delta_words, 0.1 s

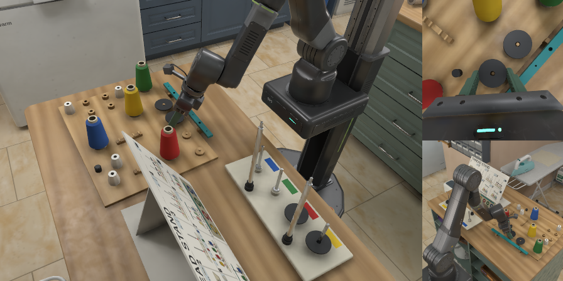R -81 732 816, -40 91 9, 24 1 97, 56. Base. Camera 764, 3 72 70, 100 -4 0

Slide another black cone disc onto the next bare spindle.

R right 12 up 23 near 9 tipaway 0 close 7 B500500500
